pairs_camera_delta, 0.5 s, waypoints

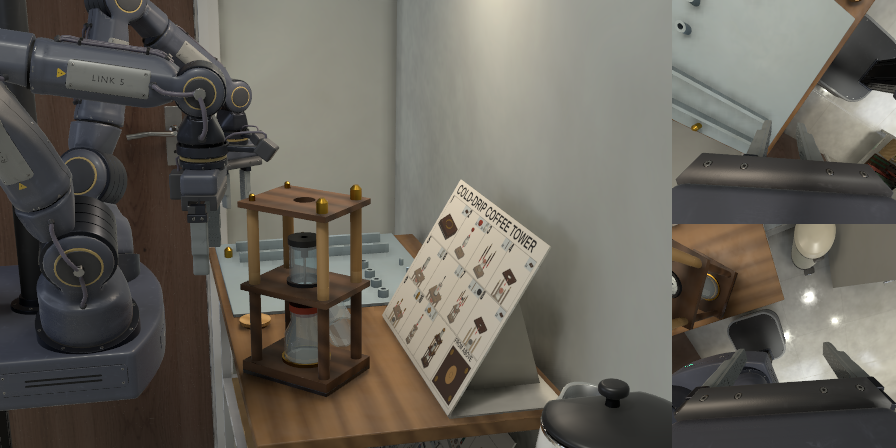R -176 37 1352, 1 96 29, -1 29 -96, 110. L -212 -49 2087, 2 96 26, -79 18 -59, 35. Base. Camera 712, -1 -96 -28

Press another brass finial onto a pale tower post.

R: position x=+0 y=+0 z=+1 rotation rx=+0.0 ry=+0.0 rz=+0.1 | L: position x=-33 y=+77 z=+138 rotation rx=+1.3 ry=+3.1 rz=+1.7
